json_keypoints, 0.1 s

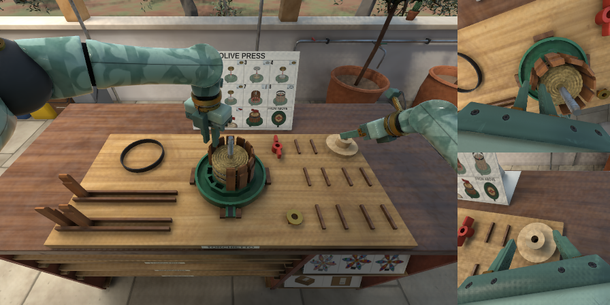R 624 -422 115, 60 25 -76, 38 -92 0, 75. L 533 50 167, 0 0 -100, -50 -87 0, 20. Base. Head 0 48. Camera 138 0 553, 67 0 -74, 0 -100 0
{"right": {"points": [552.8, -451.8, 206.3, 606.1, -378.5, 114.5, 642.4, -466.3, 114.6]}, "left": {"points": [532.8, 49.9, 287.4, 523.2, 32.4, 167.4, 542.9, 66.9, 167.4]}, "base": [0.0, 0.0, 0.000], "head": [-0.001, 0.837]}

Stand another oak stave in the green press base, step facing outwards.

{"right": {"points": [552.7, -451.8, 206.3, 606.0, -378.4, 114.5, 642.3, -466.2, 114.6]}, "left": {"points": [518.3, 71.9, 300.2, 507.9, 54.9, 180.2, 528.9, 88.6, 180.2]}}
